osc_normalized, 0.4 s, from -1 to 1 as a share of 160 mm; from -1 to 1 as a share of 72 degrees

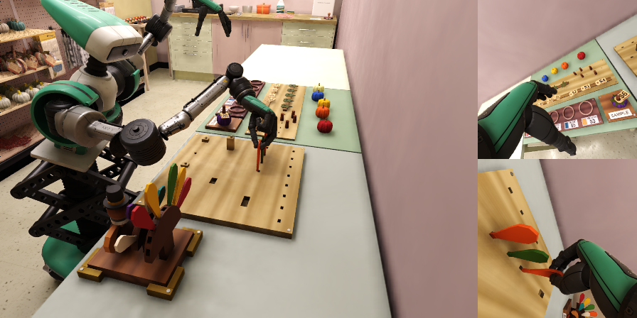R 679 -290 91, -14 -63 -77, 97 -25 3, 1, tips 15 38 124, 24 53 125, 7 54 125, -10 40 63, -21 39 57. L 520 196 312, 0 0 -100, -100 0 0, 96, tips 15 12 123, 21 -106 124, 4 -106 125, -13 -107 122, -28 -104 102. Base. Camera 602 -1051 502, 2 86 -52, 100 -1 2

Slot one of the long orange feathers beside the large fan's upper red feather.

[-0.163, -0.413, 0.133, 0.039, -0.012, 0.001, 1.00, 0.000, 0.000, 0.000, -0.002, -0.008, -0.005, -0.004, -0.013, -0.002, 0.001, 0.006, -0.028, 0.001, 0.009, -0.014, 0.000, 0.000, 0.000, 0.000, 0.000, 0.000, -1.00, 0.000, 0.000, 0.000, 0.000, 0.000, 0.000, 0.000, 0.000, 0.000, 0.000, 0.000, 0.000, 0.000, 0.000, 0.000, 0.000, 0.000, 0.000]
